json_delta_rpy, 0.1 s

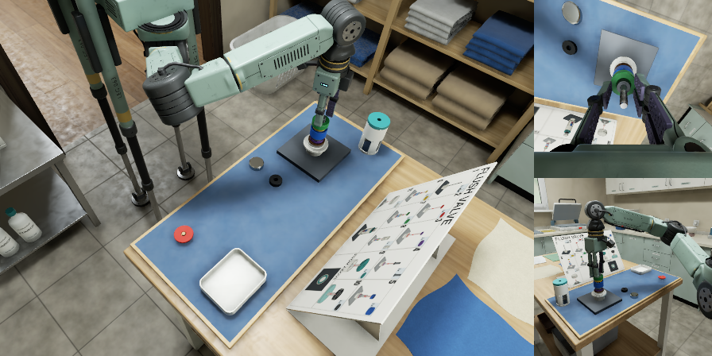R 652 184 164, 0 0 -100, -40 92 0, 35. Base. Camera 1074 -384 804, -44 41 -80, 64 77 5

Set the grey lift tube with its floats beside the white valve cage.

{"arm": {"grip": 0.01}}
